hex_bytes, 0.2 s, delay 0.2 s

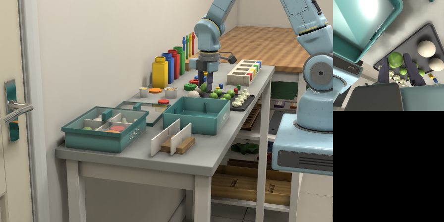R 141 432 1806, 0 100 0, -63 0 78, 30. Base. Camera 516, 0 28 96, 100 0 0

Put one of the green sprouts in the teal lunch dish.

A356F180380581666F955800800800
